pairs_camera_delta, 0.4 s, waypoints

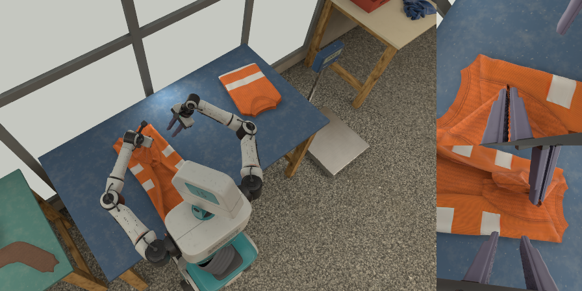R -249 -75 1801, -49 53 69, -59 -79 18, 36. L -378 -36 1829, 11 -2 99, 92 37 -9, 4. Base. Camera 1684, 3 -49 -87

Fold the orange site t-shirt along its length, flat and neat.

R: position x=+0 y=+0 z=+0 | L: position x=-13 y=-4 z=-36 rotation rx=+1.6 ry=-1.0 rz=-3.2 grip=+2
